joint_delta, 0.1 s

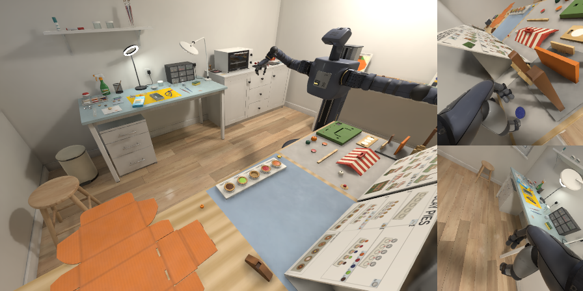R joints 106 118 -75 127 83 -85 29, 311 -519 171, 0 0 -100, 93 -37 0, 39, tips 15 20 125, 23 74 126, 6 74 126, -10 40 66, -21 39 60. L joints 99 109 -90 48 113 -74 -62, 220 822 65, -1 4 -100, -100 -6 1, 44, tips 15 -17 124, 24 -76 126, 6 -76 125, -10 -40 66, -21 -39 60. Torso joints 553. Base. Camera 1464 977 621, -34 -75 -57, -90 43 -3

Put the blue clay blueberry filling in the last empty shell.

R500500500500500500500501t500499500m500500500r500499500l501500499 L502500496500502502499500t500500500i500500500r500500500l500500500 B500500500
